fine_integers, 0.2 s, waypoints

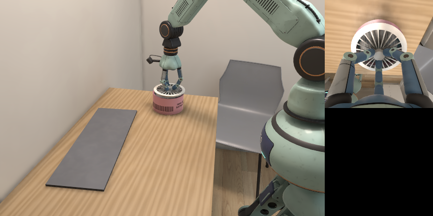R 460 -314 112, 1 -1 -100, -46 -89 0, 22, tips 0 -19 146, 17 10 146, -16 9 146. Base. Camera 283 810 598, 16 -87 -46, -98 -19 1
46005,-31370,11181,30489,-7372,182,2200,0,-1890,14601,1668,980,14580,-1630,926,14597,0,0,0

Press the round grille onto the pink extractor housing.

46203,-31397,10681,30489,-7375,184,689,0,-901,14190,468,372,13980,-423,232,13993,-7,-9,-3
